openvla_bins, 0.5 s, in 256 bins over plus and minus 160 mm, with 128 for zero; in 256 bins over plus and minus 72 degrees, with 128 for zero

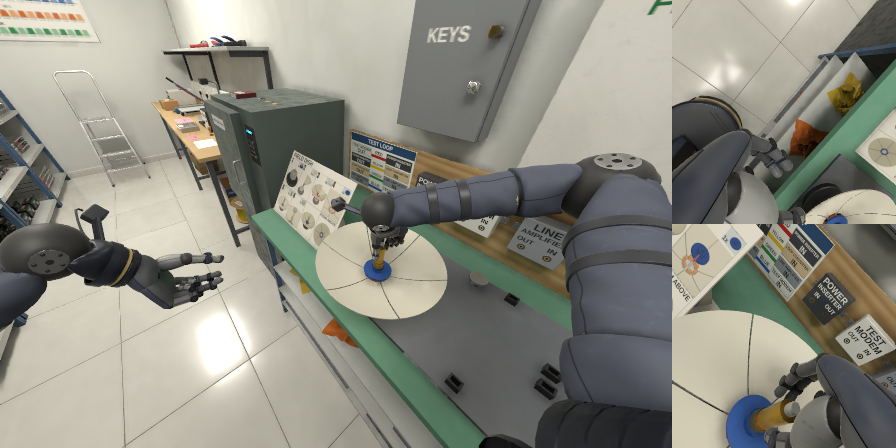R 123 73 621, 0 80 60, 51 -52 69, 33, tips 15 23 124, 24 71 125, 6 71 125, -10 40 66, -22 39 59. L -250 94 465, 81 -6 59, 34 -77 -54, 41, tips 15 -19 125, 23 -75 126, 7 -75 125, -10 -40 66, -21 -39 60. Base. Camera 1469, 0 -79 -61

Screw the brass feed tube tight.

128 128 127 128 53 69 87 128 128 128 128 128 128 128 128 128 128 128 128 128 128 128 128 128 128 128 128 128 110 128 128 128 128 128 128 128 128 128 128 128 128 128 128 128 128 128 128
